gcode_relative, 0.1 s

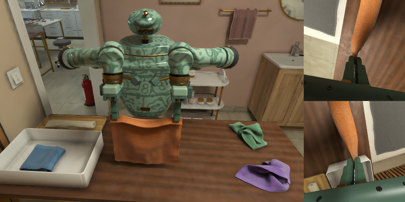R 579 -65 280, 20 1 -98, 98 0 20, 4. L 579 153 280, 20 0 -98, -98 -1 -20, 4. Base. Camera 1153 99 686, -86 -5 -51, -6 100 0

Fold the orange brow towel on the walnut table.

T1 G91 G1 X0.0 Y0.0 Z0.0 A0.0 B0.0 C0.0 S3.7
T2 G91 G1 X0.0 Y0.0 Z0.0 A0.0 B0.0 C0.0 S3.6
